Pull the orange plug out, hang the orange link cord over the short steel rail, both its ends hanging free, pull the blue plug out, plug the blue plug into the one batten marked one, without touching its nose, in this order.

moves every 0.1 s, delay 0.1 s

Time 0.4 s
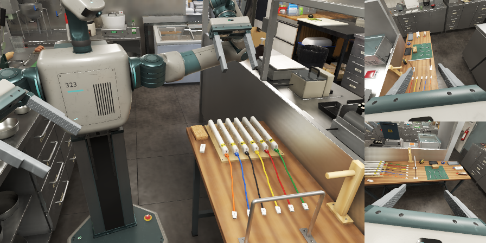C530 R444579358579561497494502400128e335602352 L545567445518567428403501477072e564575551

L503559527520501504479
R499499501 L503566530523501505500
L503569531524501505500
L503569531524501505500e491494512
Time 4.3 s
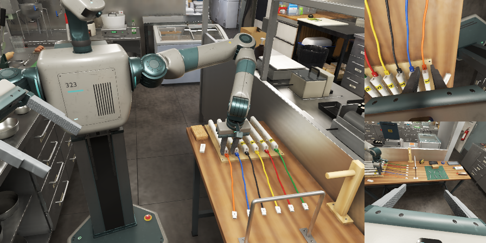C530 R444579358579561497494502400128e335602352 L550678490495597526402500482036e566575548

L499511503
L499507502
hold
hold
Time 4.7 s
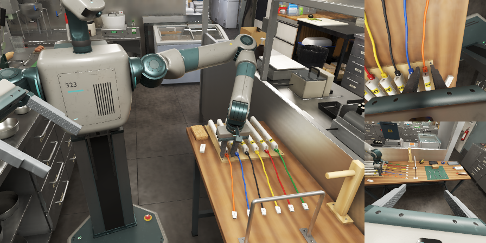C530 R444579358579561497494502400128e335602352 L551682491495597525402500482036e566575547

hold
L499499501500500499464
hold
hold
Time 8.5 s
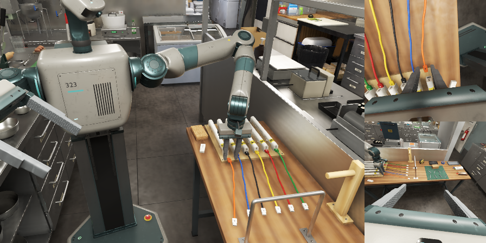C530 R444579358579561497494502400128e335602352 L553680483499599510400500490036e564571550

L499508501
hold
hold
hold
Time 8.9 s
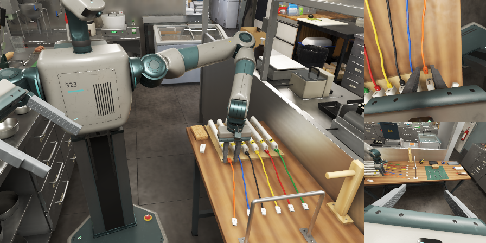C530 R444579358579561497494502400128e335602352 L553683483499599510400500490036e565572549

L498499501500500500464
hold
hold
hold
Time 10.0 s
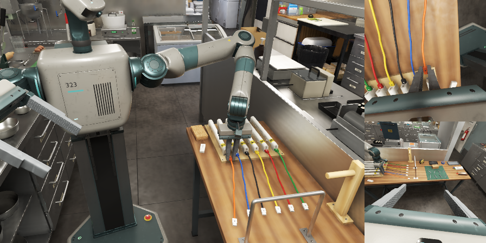C530 R444579358579561497494502400128e335602352 L553678482499599510400500490015e564571550

L505437469497506495500
L509440462496509493500
L511443455495511491500
L513447449493514489500
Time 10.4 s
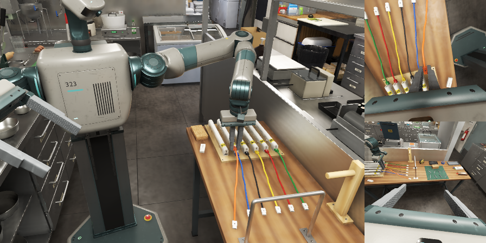C530 R444579358579561497494502400128e335602352 L555657473504600507400505496015e564572550

L515449446492515488500
L516450444491516487500
L516449445491517487500
L517446448491517487500
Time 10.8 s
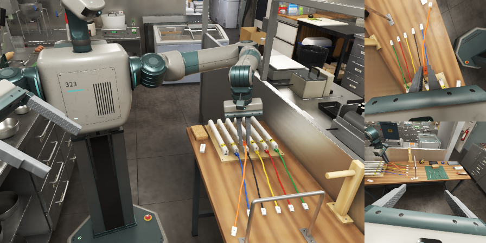C530 R444579358579561497494502400128e335602352 L561640455517598497402517511015e570580540

L517442453491517487500
L518437461491516489500
L518434469492515490500
L518431476493514491500
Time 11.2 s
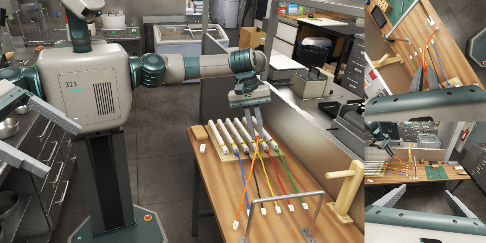C530 R444579358579561497494502400128e335601352 L567622439529594483409532527015e574586527

L517429482493514492500
Re500501500 L517429485494513493500e504491475
L517428487494513493500e502483480
L517428487494513493500e501476481
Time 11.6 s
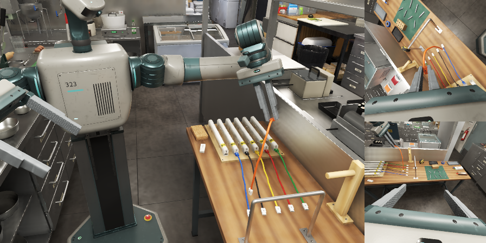C530 R444579358579561497494502400128e335601352 L573599432533590471418543538015e576586518

L517428487494513493500e501474484
L517429485494513493500e499469483
L517432481495512492500e499468482
L516439472496511491500e497464477
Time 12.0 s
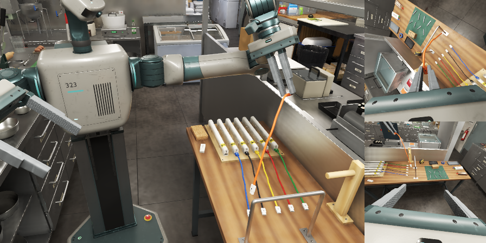C530 R444579358579561497494502400128e335601352 L580576428534585460428551547015e576577512

L516447463497510490500e496464473
L514461454499507490500e495468466
L512474449501504490500e494472463
L510488445502501490500e493475461
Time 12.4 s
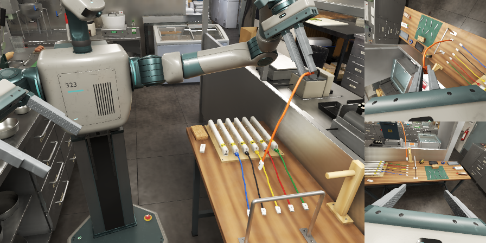C530 R444579358579561497494502400128e335602352 L586557415537580454440559554015e575563500

L509500446503500490500
L506516450503498490500
L503531459503496491500
L498548475502494493500
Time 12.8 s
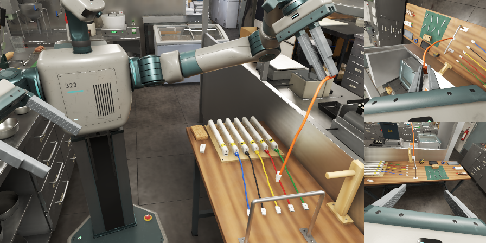C530 R444579358579561497494502400128e335602352 L589556399544578457446562557015e573558491

L494559493501494496500
L491566508500493498500
L490568518500493500500
L491568522500493501500
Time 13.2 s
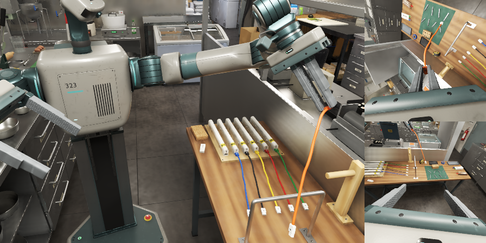C530 R444579358579561497494502400128e335601352 L589574393553576462446565554015e575565490

L492567523500493502500e505524524
L497564526499493503500
L504560530498494505500
L511555534497494507500
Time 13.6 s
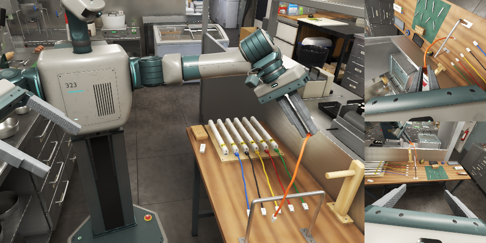C530 R444579358579561497494502400128e335601352 L587597400555576466441564549015e577574498

L515552536496495508500
L515551536494494510500
L512552533492493511500
L504550527490492513500
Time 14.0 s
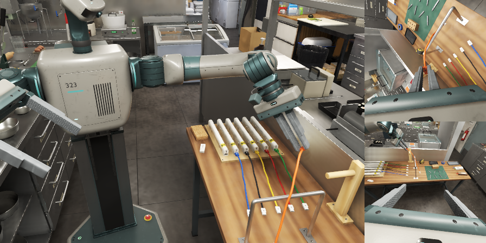C530 R444579358579561497494502400128e335602352 L591615411551579466433561542015e576582515

L497548521488492515500
L491544516487492515500
L488542512486492516500
L486540509486492515500
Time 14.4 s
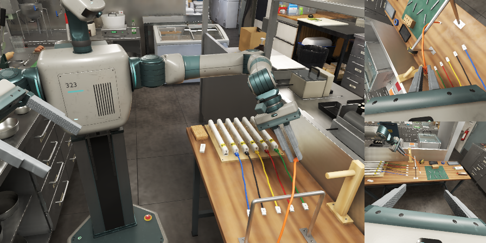C530 R444579358579561497494502400128e335602352 L592632419542582460421554528015e573585530

L485538505485492515500
L485535501485493514500
L484531496484494514500
L484528492484496513500
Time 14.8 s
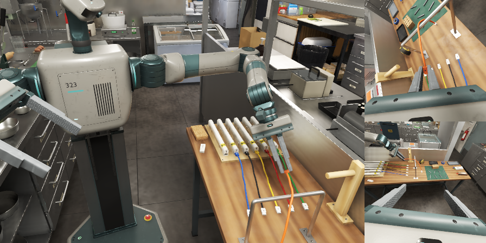C530 R444579358579561497494502400128e335602352 L588646421532580450410543511015e570586540

L483526489484496512500
L483525487483496511500
L483524486484496511500
L486519489486498509500
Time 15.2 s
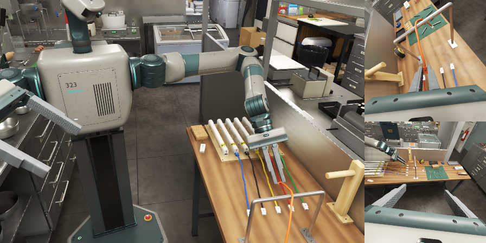C530 R444579358579561497494502400128e335602352 L582657417524572435404529498015e569586543

L489514492489499507500
L493507496
hold
L497500500
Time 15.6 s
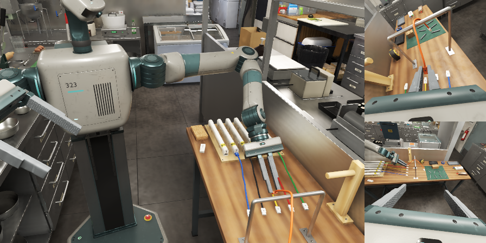C530 R444579358579561497494502400128e335602352 L579661414520566428403522493015e569587543

hold
hold
hold
hold
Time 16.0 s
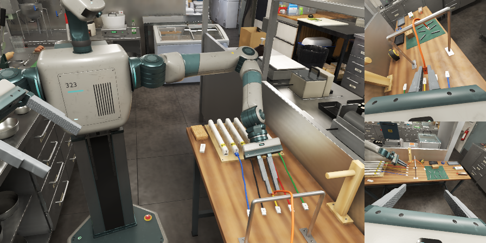C530 R444579358579561497494502400128e335602352 L579662414519566427403521493015e569587543

hold
hold
hold
hold
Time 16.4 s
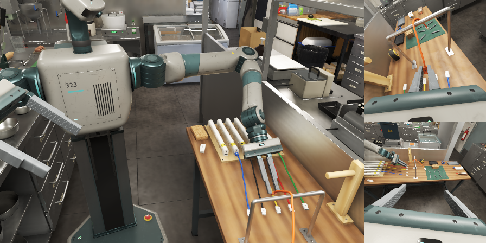C530 R444579358579561497494502400128e335602352 L579662414519566427403521493015e569587543

hold
hold
hold
hold
hold
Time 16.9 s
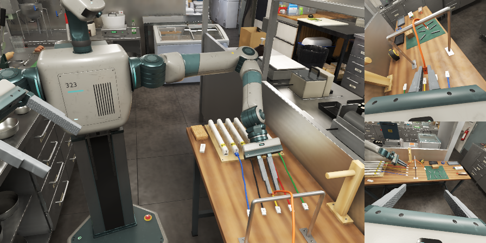C530 R444579358579561497494502400128e335602352 L579662414520566427403521493015e569587543

hold
hold
hold
hold
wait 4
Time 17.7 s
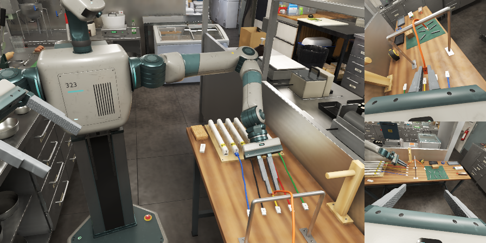C530 R444579358579561497494502400128e335602352 L579662414520566427403521493015e569587543

hold
hold
hold
hold
hold
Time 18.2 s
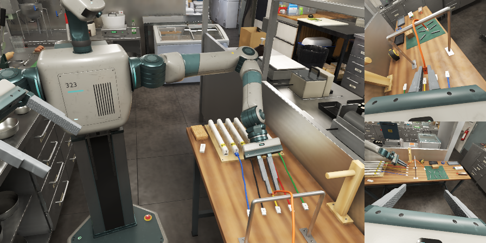C530 R444579358579561497494502400128e335602352 L579662414520566427403521493015e569587543

hold
hold
hold
hold
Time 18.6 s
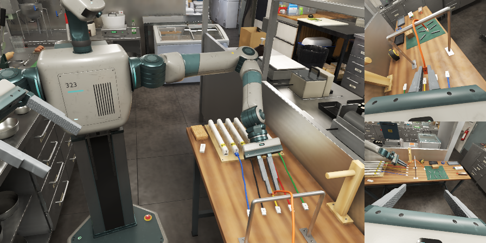C530 R444579358579561497494502400128e335602352 L579662414520566427403521493015e569587543

hold
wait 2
L499499500500500500521
hold
hold
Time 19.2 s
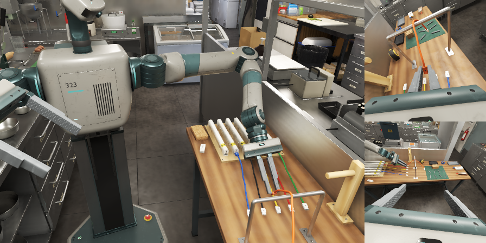C530 R444579358579561497494502400128e335602352 L579662414519566427403521493032e569587543

hold
hold
hold
L497494508
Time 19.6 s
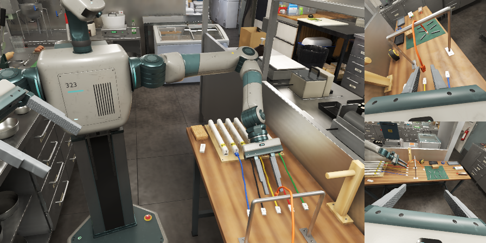C530 R444579358579561497494502400128e335602352 L579662414519566427403521493036e569587542

L495489517
L492486533505499501500
L490488546510498503500e485492532
L489496552516496505500
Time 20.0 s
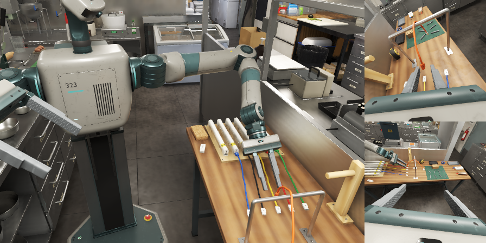C530 R444579358579561497494502400128e335602352 L577659420520568429402521493036e565584550

L489505553520496506500
L488511552522496507500
L489513551524496507500
L488513552524496507500
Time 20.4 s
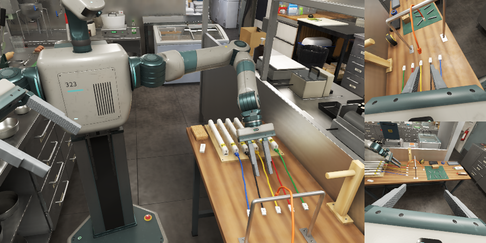C530 R444579358579561497494502400128e335602352 L575660436518581444402516492036e562583556

L489512552524496507500
L489512553524495507500
L489511553524495507500
L489510553525495507500
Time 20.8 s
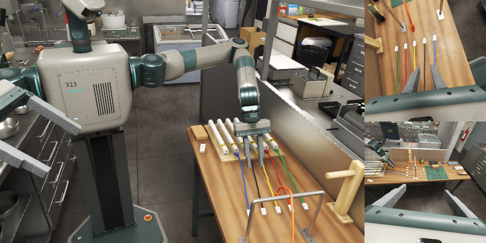C530 R444579358579561497494502400128e335602352 L571664453513594468401510491036e561580557

L489510553525495507500
L489509552525495507500e506503490
L488509553524495507500e505504490
L488509552524495507500
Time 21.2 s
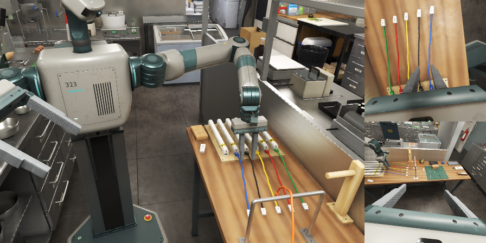C530 R444579358579561497494502400128e335602352 L567668470506600495401505487036e562579556

L489510551523496507500
L491516542518497505500
L494521530512498503500
L495523518
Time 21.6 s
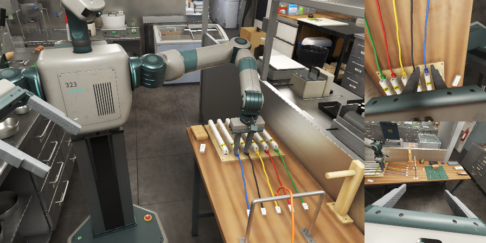C530 R444579358579561497494502400128e335602352 L564672486497598520401500483036e563580554

L497521510503499501500
L498518506
L499514504
hold
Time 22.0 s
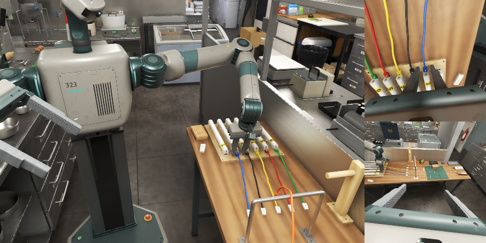C530 R444579358579561497494502400128e335602352 L563680491495597525402500482036e564580552

L499503501
hold
hold
L499499500500500499464
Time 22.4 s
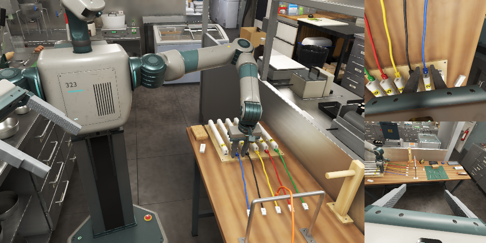C530 R444579358579561497494502400128e335602352 L563682492495597525402500482036e564580551

hold
L498499501500500500500
hold
hold
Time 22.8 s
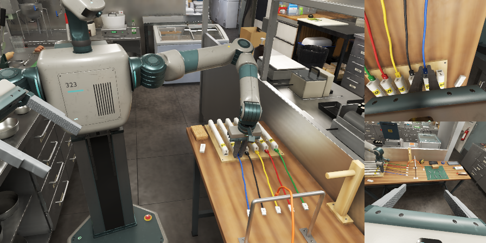C530 R444579358579561497494502400128e335602352 L563682492495597526402500482015e564580551

hold
L499499498
L499499495
L500499491
L500499487
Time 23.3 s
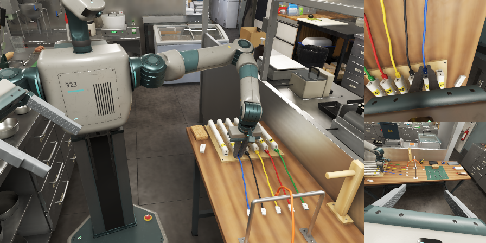C530 R444579358579561497494502400128e335602352 L563682492495596526402500482015e565581551

L500498482
L498498479
R498500500 L489498484
L480497488
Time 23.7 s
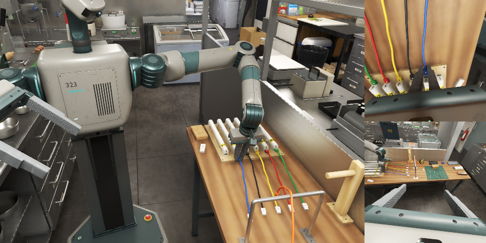C530 R444579358579561497494502400128e335602352 L563682486495597526402500482015e567582547

R499498503 L472498493
L470499496
L475500502
L483500507
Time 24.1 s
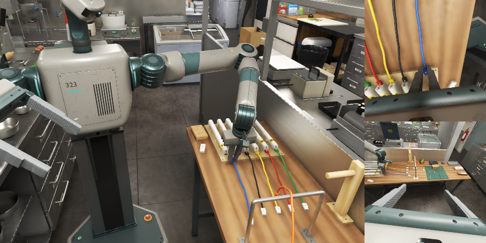C530 R444579358579561497494502400128e335602352 L555682483495597525402500482015e568584544

L490500511
L495499511
L497499508
hold
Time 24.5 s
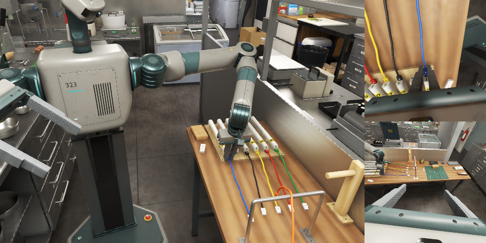C530 R444579358579561497494502400128e335602352 L552682486495597525402500482015e567583546

hold
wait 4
L499499501
L499499503
L499499504
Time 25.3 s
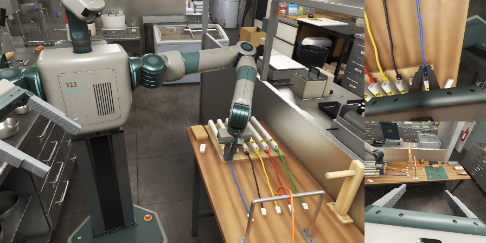C530 R444579358579561497494502400128e335602352 L551682487495597526402500482015e567583546

L499499505
L498499505
L498499506
L498499507
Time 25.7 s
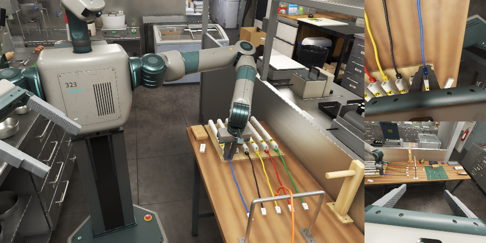C530 R444579358579561497494502400128e335602352 L551682488495597525402500482015e566582547

L498499507
L498499508
L498499508
L498499509e499503502
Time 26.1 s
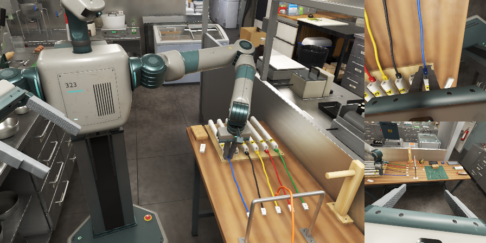C530 R444579358579561497494502400128e335602352 L551682488495597524402500482015e566581549

L497499509
L497499509
L497500510
L497500510
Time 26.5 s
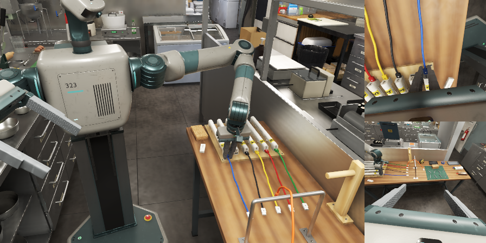C530 R444579358579561497494502400128e335601352 L551682489496597523402500482015e565581550

L497500510
L497499510
L497500511
L497500512
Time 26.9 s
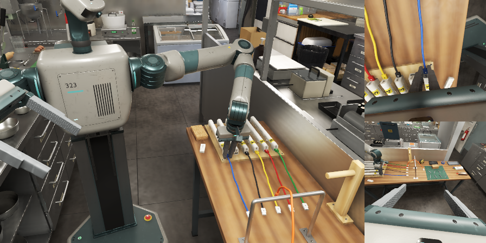C530 R444579358579561497494502400128e335601352 L551682489496597523402500482015e565581551

L497500513
L499499502501500500500
L499499502502500500500
hold
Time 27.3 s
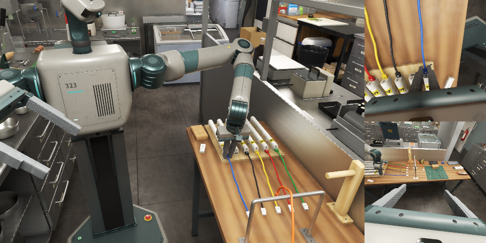C530 R444579358579561497494502400128e335601352 L551682489496597522402500482015e564581552

hold
L498499503
R499500500
L498499503502500500500
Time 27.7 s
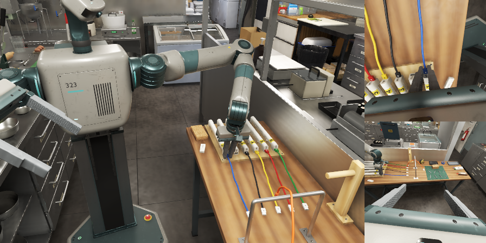C530 R444579358579561497494502400128e335602352 L551682489496597523402500482015e565581551

L499499501
hold
R498499501 L499499500
L499499500501500500500
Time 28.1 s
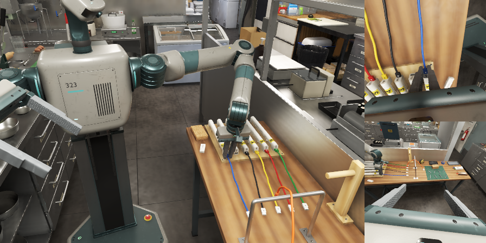C530 R444579358579561497494502400128e335602352 L551682489495597524402500482015e565582550

hold
hold
hold
hold
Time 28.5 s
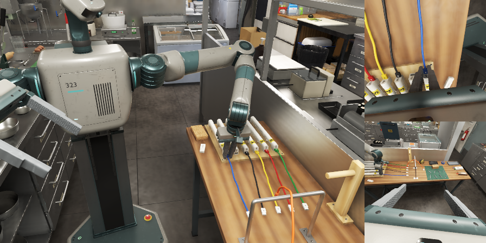C530 R444579358579561497494502400128e335602352 L551682489495597526402500482015e566582549

R498499501 L499499499
hold
hold
L499499499500500500521
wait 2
